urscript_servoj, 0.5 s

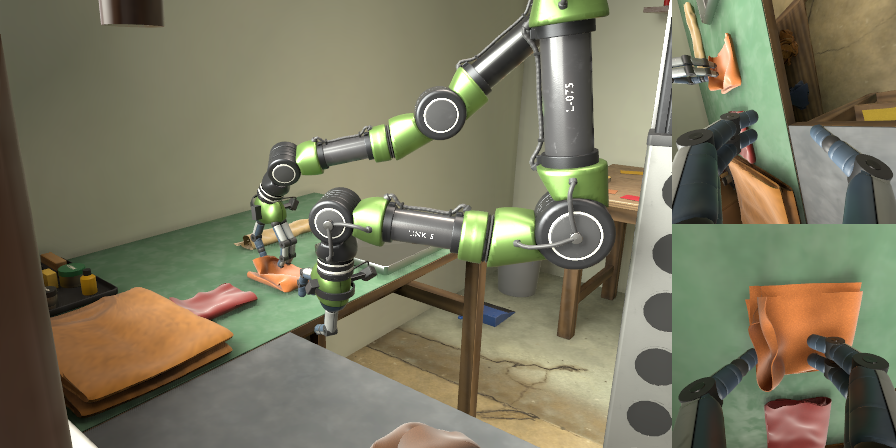R joints -23 40 38 -25 -51 -134, 678 5 48, -10 2 -100, -97 21 10, 51, tips 0 -35 146, 12 33 147, -12 33 147. L joints 13 -16 111 4 -92 -50, 439 220 63, 56 -43 -71, -56 43 -71, 57, tips 0 38 145, 12 -36 147, -12 -37 146. Torso joints 669. Base. Camera -74 1053 534, 46 -83 -30, -87 -48 -1
servoj([-0.4047, 0.6974, 0.6618, -0.4285, -0.8942, -2.3356]) # right
rq_move(152) # right
set_thumb([0.000, -0.035, 0.146]) # right
set_index([0.012, 0.033, 0.147]) # right
set_middle([-0.012, 0.033, 0.147]) # right
servoj([0.2324, -0.2763, 1.9352, 0.0678, -1.6036, -0.8780]) # left
rq_move(139) # left
set_thumb([0.000, 0.038, 0.145]) # left
set_index([0.012, -0.036, 0.147]) # left
set_middle([-0.012, -0.037, 0.146]) # left
set_torso([0.669])
set_base([0.000, 0.000, 0.0000])

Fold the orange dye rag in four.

servoj([-0.4066, 0.6500, 0.7820, -0.4609, -0.9241, -2.3303]) # right
rq_move(123) # right
set_thumb([0.000, -0.041, 0.145]) # right
set_index([0.012, 0.040, 0.147]) # right
set_middle([-0.012, 0.041, 0.146]) # right
rq_move(138) # left
set_index([0.012, -0.037, 0.147]) # left
set_base([0.000, 0.000, -0.0001])
